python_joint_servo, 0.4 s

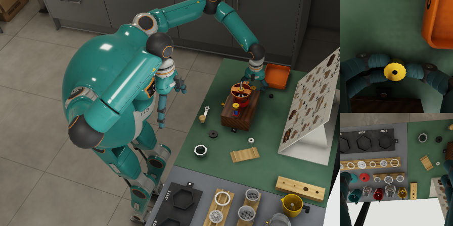R joints 133 73 -71 96 127 -115 -27, 375 -206 471, 1 0 -100, 0 100 0, 126, tips 0 -75 146, 12 74 147, -12 74 147. L joints 76 73 -81 89 -89 68 33, 486 364 -1, -2 -1 -100, 100 1 -2, 17, tips 0 18 128, 12 -16 130, -12 -17 130. Torso joints 462. Base. Camera 789 -893 1352, -35 56 -75, 91 40 -12
right.servo_j([2.321, 1.271, -1.234, 1.677, 2.218, -2.007, -0.472])
right.gripper.move(0.126)
right.move_thumb(0.000, -0.075, 0.146)
right.move_index(0.012, 0.074, 0.147)
right.move_middle(-0.012, 0.074, 0.147)
left.servo_j([1.323, 1.276, -1.409, 1.557, -1.560, 1.180, 0.578])
left.gripper.move(0.017)
left.move_thumb(0.000, 0.018, 0.128)
left.move_index(0.012, -0.016, 0.130)
left.move_middle(-0.012, -0.017, 0.130)
torso.move(0.462)
base.move(0.000, 0.000, 0.000)

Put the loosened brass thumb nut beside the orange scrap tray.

right.servo_j([2.323, 1.271, -1.234, 1.676, 2.218, -2.009, -0.471])
left.servo_j([1.324, 1.279, -1.409, 1.562, -1.559, 1.183, 0.580])
left.gripper.move(0.026)
left.move_thumb(0.000, 0.023, 0.129)
left.move_index(0.012, -0.021, 0.130)
left.move_middle(-0.012, -0.022, 0.130)
